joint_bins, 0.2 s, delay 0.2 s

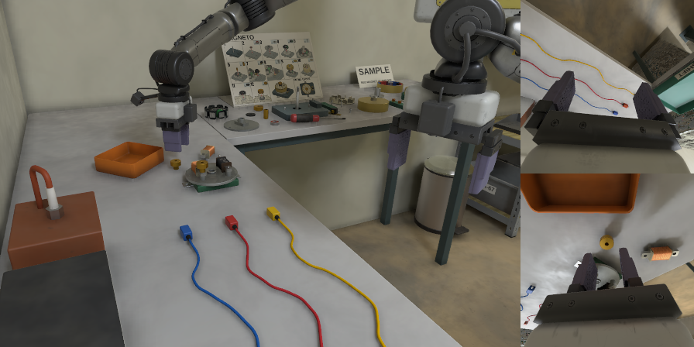R joints 19 68 -41 90 68 -71 -107, 417 -528 68, 0 0 -100, -86 -52 0, 38. L joints 47 22 -60 109 54 -111 70, 444 67 190, 0 0 -100, 0 100 0, 94. Torso joints 439. Base. Camera 958 225 396, -68 -61 -41, -67 74 1

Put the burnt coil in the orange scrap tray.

124 128 130 141 124 124 170 102 128 128 128 128 128 128 128 255 128 128 128 128
